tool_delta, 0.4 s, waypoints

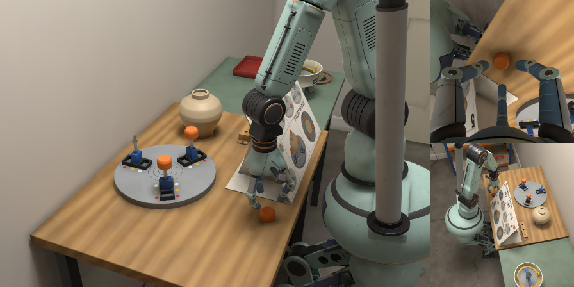R 127 694 865, 8 100 0, -97 8 21, 55, tips 0 -35 146, 30 18 147, -31 18 146. Base. Camera 766, 0 53 85, 100 0 0

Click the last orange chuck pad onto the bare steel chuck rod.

R499497545501501498501t500499500i500500500m500500500 B500500500
